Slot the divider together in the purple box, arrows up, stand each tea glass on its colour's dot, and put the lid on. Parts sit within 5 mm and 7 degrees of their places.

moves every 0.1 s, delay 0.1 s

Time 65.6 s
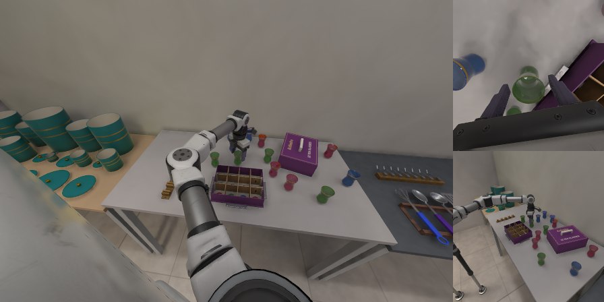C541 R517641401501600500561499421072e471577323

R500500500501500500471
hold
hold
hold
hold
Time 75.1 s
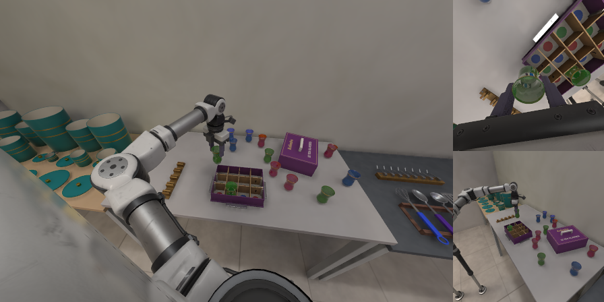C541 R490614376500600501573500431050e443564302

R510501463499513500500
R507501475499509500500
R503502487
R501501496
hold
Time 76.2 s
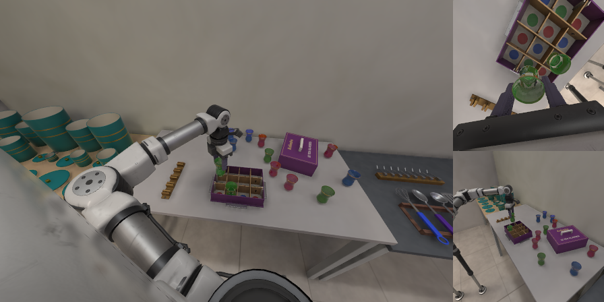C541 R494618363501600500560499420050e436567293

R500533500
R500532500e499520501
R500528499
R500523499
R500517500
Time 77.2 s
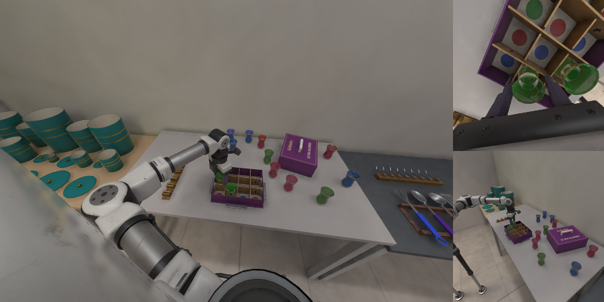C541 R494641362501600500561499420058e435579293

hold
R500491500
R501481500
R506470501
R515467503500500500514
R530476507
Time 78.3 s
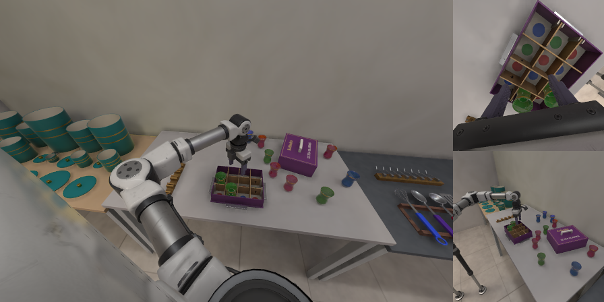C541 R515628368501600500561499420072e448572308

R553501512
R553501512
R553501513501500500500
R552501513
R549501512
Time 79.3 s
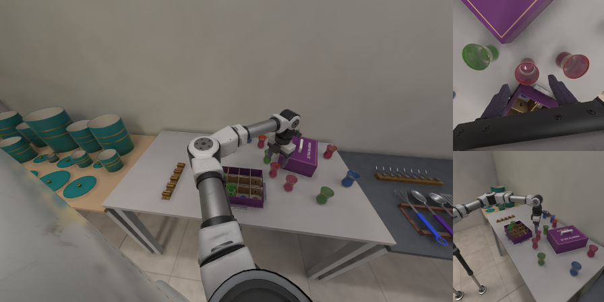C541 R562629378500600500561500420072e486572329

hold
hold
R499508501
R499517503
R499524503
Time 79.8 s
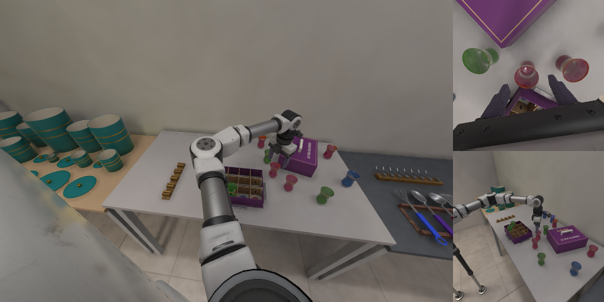C541 R563631379501600500561500420072e487572329

R499525502
R500521501e500514501
R500517500
R500509500
hold
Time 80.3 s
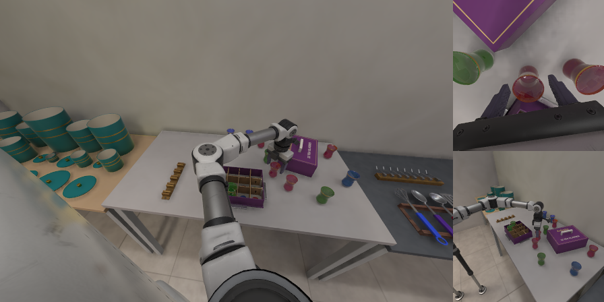C541 R562641379500600500561500420072e487578329

hold
R500500500500500500472
hold
hold
hold
hold
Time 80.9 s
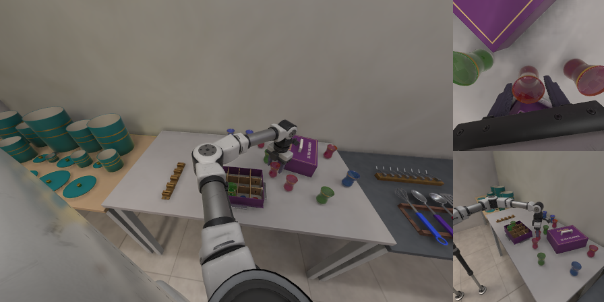C541 R562641379500600500561500420050e487578329

hold
R500500500500500500493
R500500500500500500504
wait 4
R500490500
R500478500
R500464500
R499456499
R496452498
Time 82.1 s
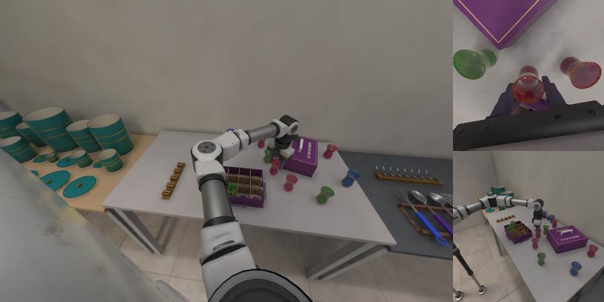C541 R562634379501600500561500420050e487574329

R490455495
R473470488
R457486481
R447497477
R445499476
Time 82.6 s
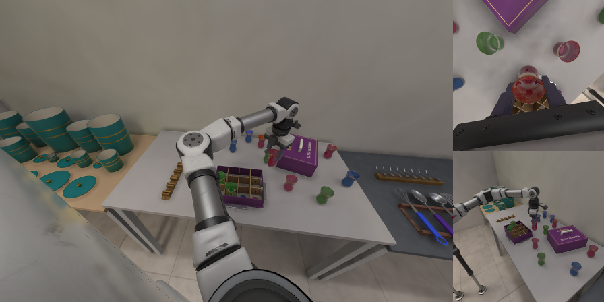C541 R553616375501600501561500420050e477565325

R445501475e449505472
R445502475
R445502475
R444501475
R445501475
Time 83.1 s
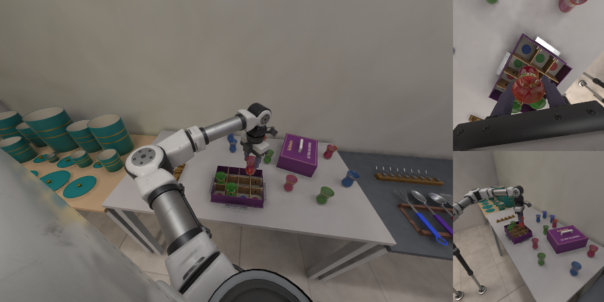C541 R525616363501600501561500420050e452567310

R446501476
R448501477
R452500478
R463500483
R476500489499500501500
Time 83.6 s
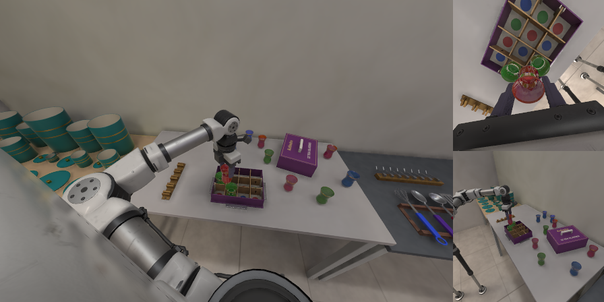C541 R499617351501600501561500420050e433569289

R489500495
R496500499
hold
hold
hold
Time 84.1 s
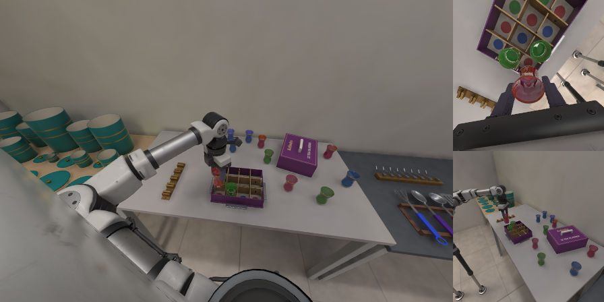C541 R492617348500600500561500420050e430569284

R500508500
R500517500500500499500
R500527500
R500531501
R500533500e499520500
R500531500
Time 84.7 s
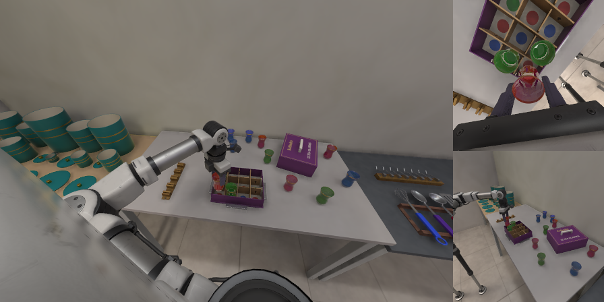C541 R492626348501600500561499420050e429574283

R500527500
R500522500
R500516500
R500511500500500500510
R500506500500500500508
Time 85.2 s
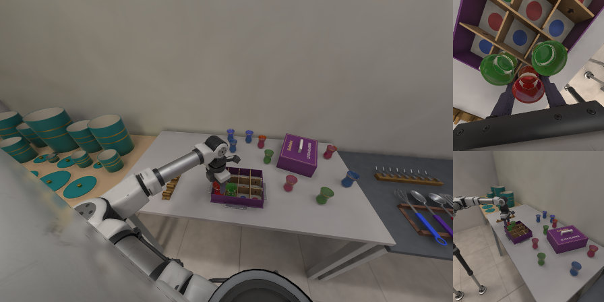C541 R492639348501600500561499420050e429581283

hold
hold
hold
hold
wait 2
R500491500
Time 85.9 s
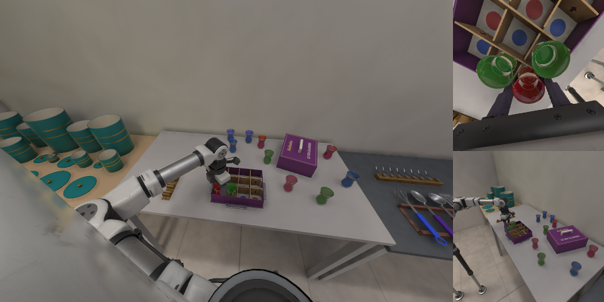C541 R492641349501600500561499420058e429582283

R501481500
R507470501
R517467502500500500514
R533477504
R547491505
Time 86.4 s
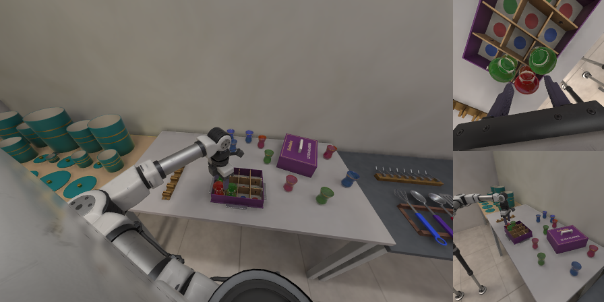C541 R496629349501600500561500420058e430576286

R555500506
R556501506
R556501506e533501538
R555501506e535502536
R556501507e540501536
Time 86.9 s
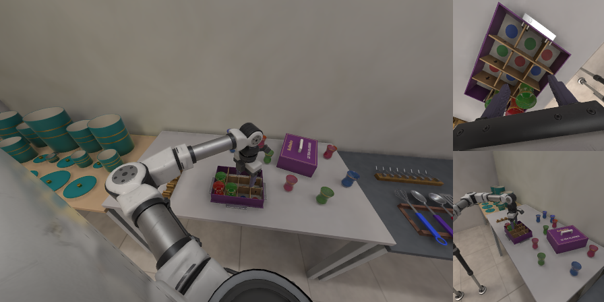C541 R524628352501600500561499420072e444573304

R556500507501500500500e541498533
R556501506e544499531
R555501506e545501528
R555500507
R555501506
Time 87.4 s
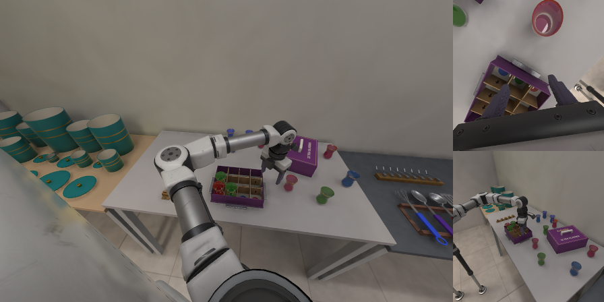C541 R552629355500600500561500420072e466574320

R552501505
R547500505
R536500504
R524500503
R511500502
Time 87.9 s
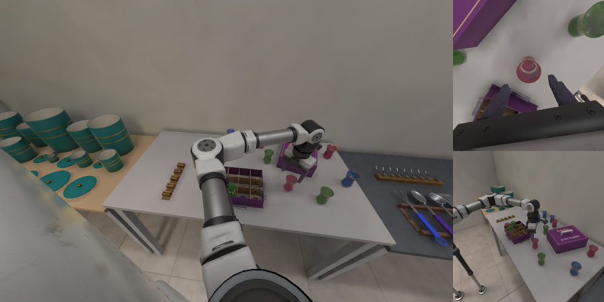C541 R575629357500600500561500420072e488573329

hold
hold
R500500500
hold
R500504500
R500512501
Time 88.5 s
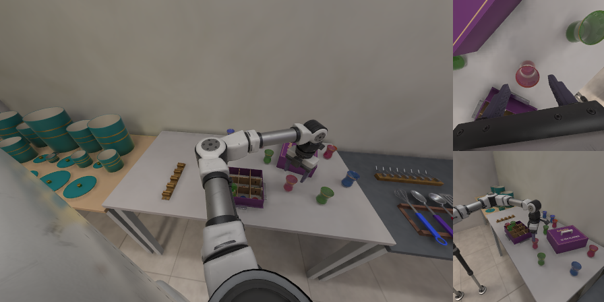C541 R576629358500600500561500420072e490573330

R500520501
R500525501
R500524501
R500520501
R500513500
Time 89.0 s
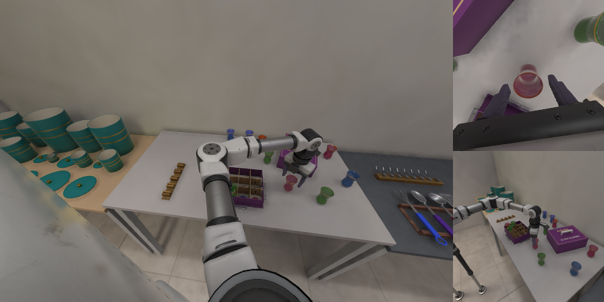C541 R576639358500600500561500420072e491578330

R500506500
hold
hold
R500500500500500500472
hold
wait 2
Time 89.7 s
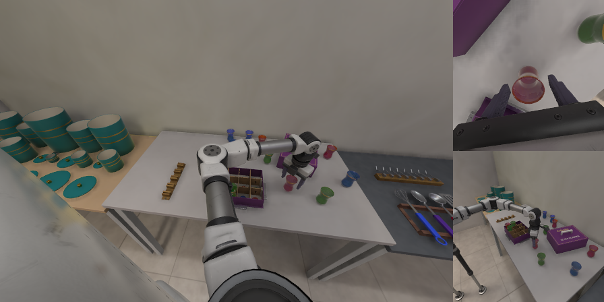C541 R576642358500600500561500420072e491580330

hold
hold
hold
hold
R500500500500500500492
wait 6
R500490500
R498479499
R492467497
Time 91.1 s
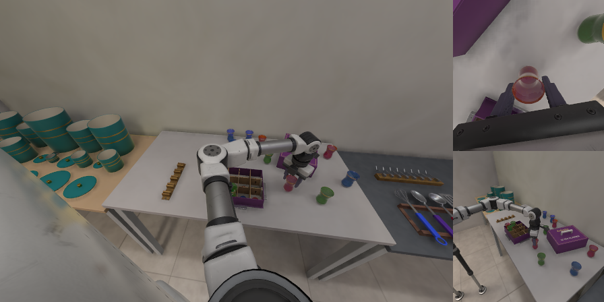C541 R576641358500600500561500420050e491579330

R484461494
R472461490
R461466485
R454473483e456491483
R451478482
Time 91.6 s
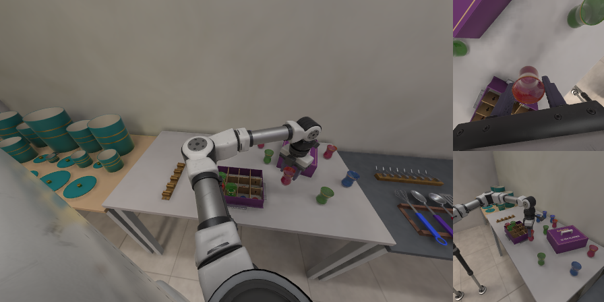C541 R566623355501600501561500420050e480570327

R449485481
R448492480
R452503482
R459512485
R475517491
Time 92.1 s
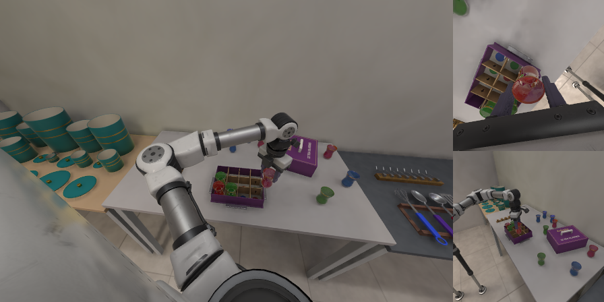C541 R541617345501600501561500420050e457568314

R489517496
R498512499
hold
hold
hold
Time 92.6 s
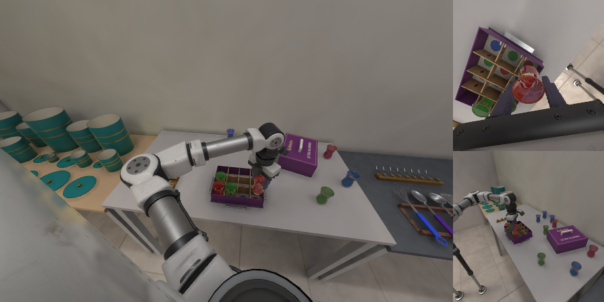C541 R534623343501600500561500420050e450572310

R499508500
R499518500
R499527500
R500529500
R500527500
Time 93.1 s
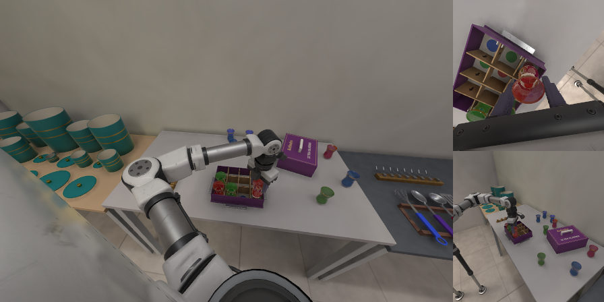C541 R534631343501600500561500420050e450575310

R500522500
R500517500e501514500
R500512500500500500510e501511500
R500506500499500500508e500505500
R500502500
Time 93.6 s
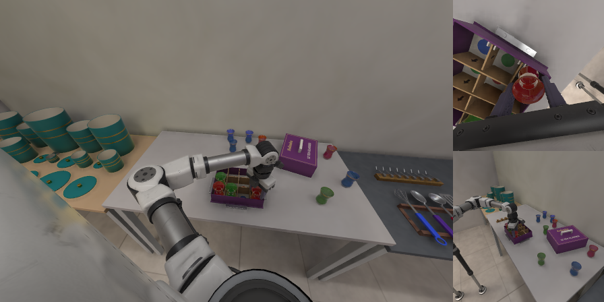C541 R534641343500600500561500420052e450582309

hold
hold
hold
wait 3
R500490500
R501480500
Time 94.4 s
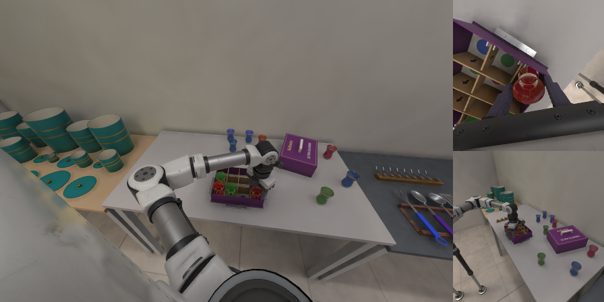C541 R534640343501600499561499420058e450582310

R508470500
R519468499500500500514
R535477499
R548491499
R556499499
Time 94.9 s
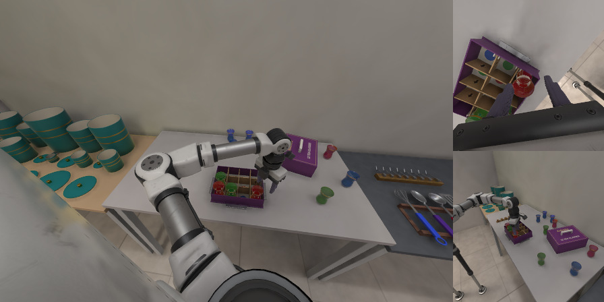C541 R544628343501600499561499420060e456575314

R557501499
R557501499
R557501499
R557501499501500499500e553501517
R557501498e552502513
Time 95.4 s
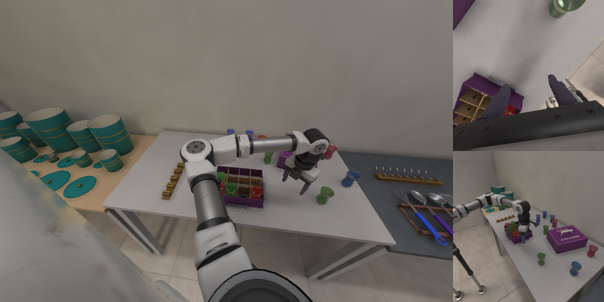C541 R573628342500600499561499420072e481573327

R557501498e553501510
R556500499e554499507
R554499499e554500504
R548501499
R537501499
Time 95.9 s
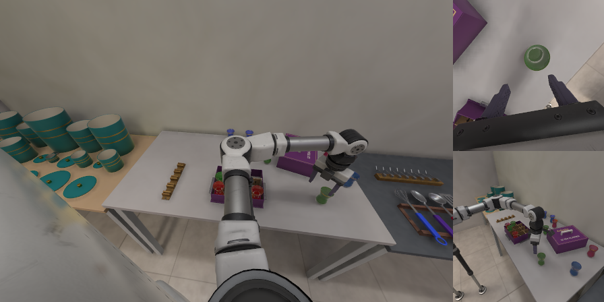C541 R601629341500600499561499420072e508573332

R524501500
R512500500
hold
hold
hold
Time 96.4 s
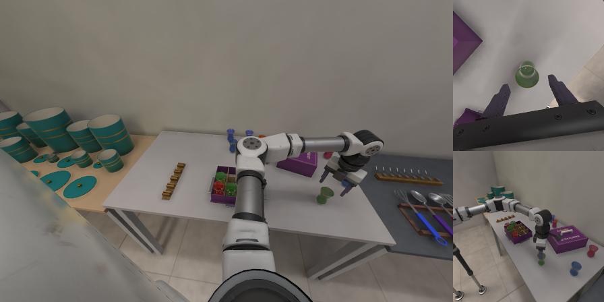C541 R609629341501600500561499420072e519574331

R499508501
R499518501
R498525501
R499526501501499500500
R500522501
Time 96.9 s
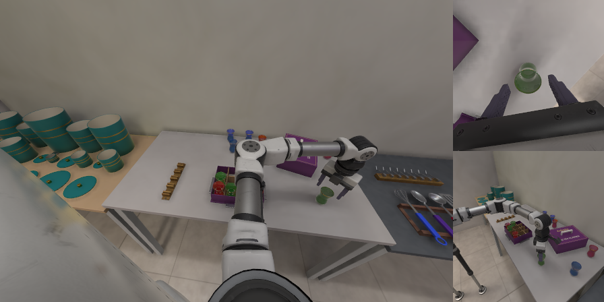C541 R609636341501600500561499420072e519576331

R500517500
R500510500
hold
hold
R500500500500500500472
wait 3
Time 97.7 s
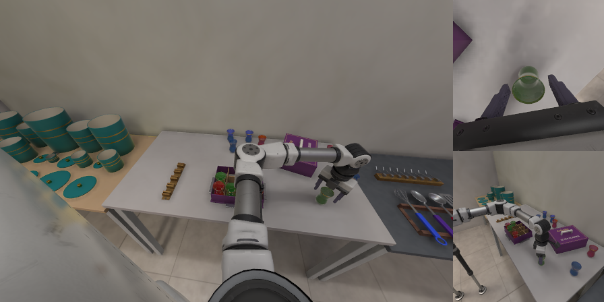C541 R609642341501600501561500421072e519580331

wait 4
R500500500500500500492
hold
hold
R500490500
R498480500
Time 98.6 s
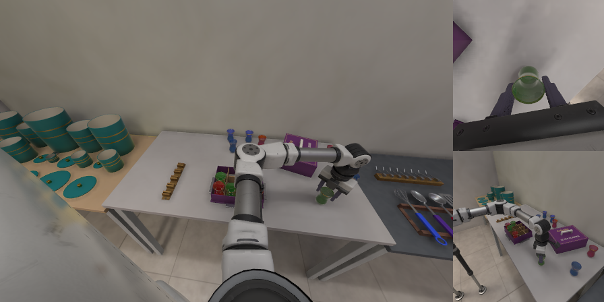C541 R609642341501600501561500421050e519580331

R490469502
R479466504
R464471508
R453480510
R446486511
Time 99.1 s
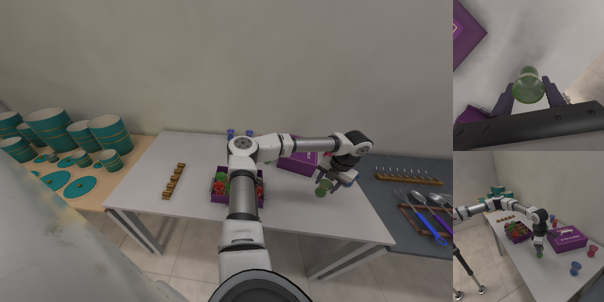C541 R601629343501600501561500421050e511573332

R446486511e450496494
R446486511499500501500e453499492
R447486512e453497489
R446487512
R446487512
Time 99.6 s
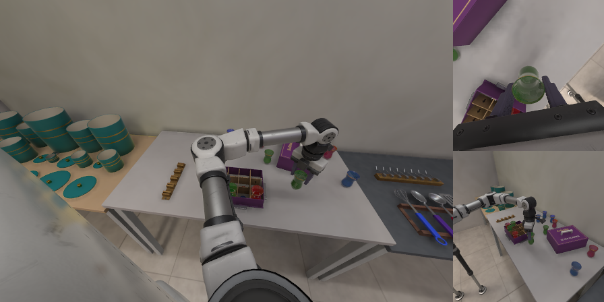C541 R574622349501600500561500421050e486571328

R446489512
R446492511
R449495511
R453498510
R464500508
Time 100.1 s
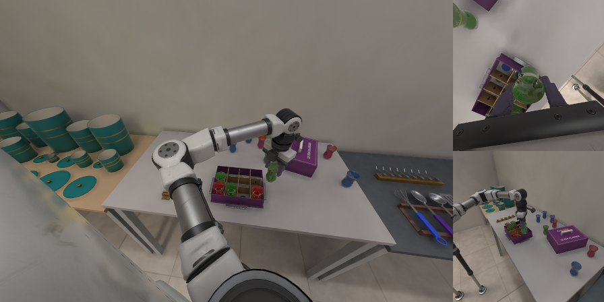C541 R547617355501600500561500421050e464569319

R476500505
R489500503
R496500501
hold
hold
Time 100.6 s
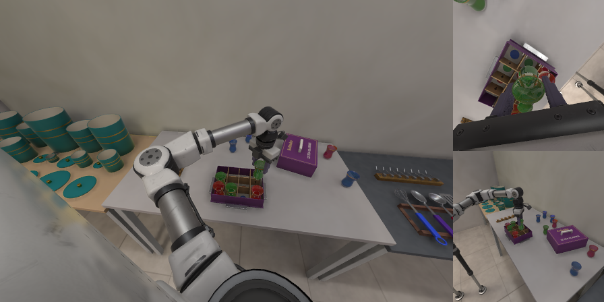C541 R536617357501600500561500421050e457569315

R500508499499501500500
R500518499
R500527499e498518500
R500531500
R500533500
R500532500
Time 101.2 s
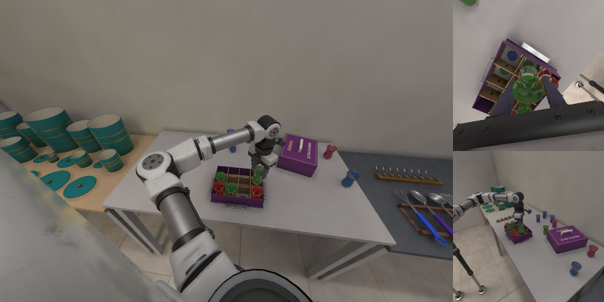C541 R536626357501600499561499420050e456575315

R500528500
R499523500
R500516500
R500512499500500500510
R500506500500500500508
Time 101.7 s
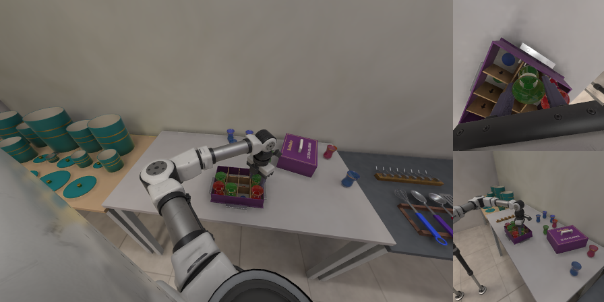C541 R536639357501600499561499420050e456581314

hold
hold
hold
hold
hold
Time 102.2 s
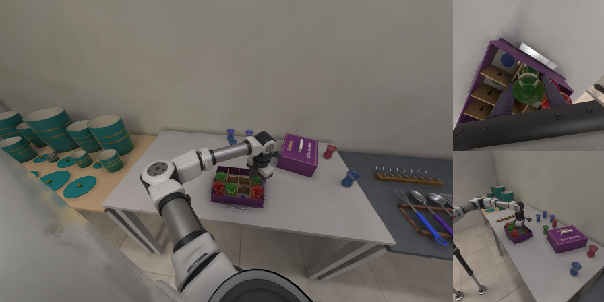C541 R536641357501600499561499420054e456582314

hold
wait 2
R500492500
R500483500
R501473503
R504469509
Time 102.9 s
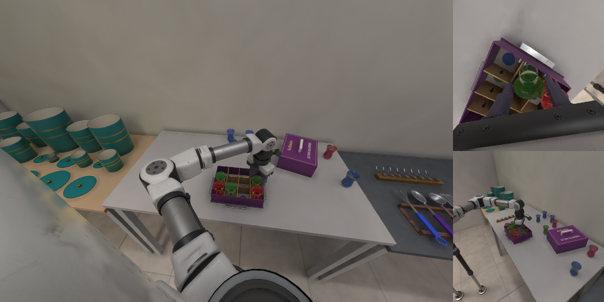C541 R536637357501600499561499420058e456580314

R509476523500502500500
R514488536500503500514
R515498541500503500500
R514501537501502500500
R510501528501502500500
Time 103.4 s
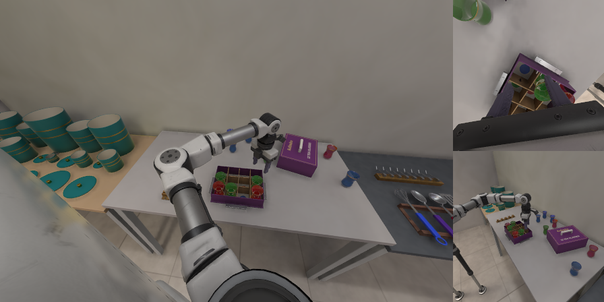C541 R541629371501600499558498418066e465575320

R506501519
R503501509
R501500503
hold
hold
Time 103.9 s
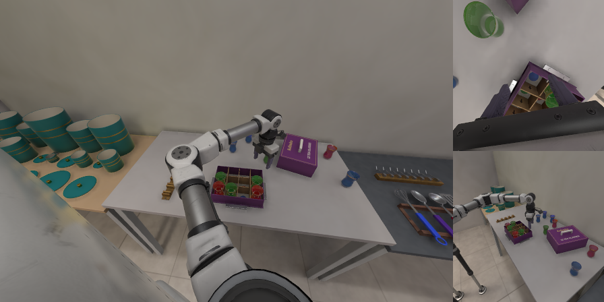C541 R544629378501600499557499418072e472575323

hold
B504500500
B516500500
B532499500
R501503502 B548499500
B556499500
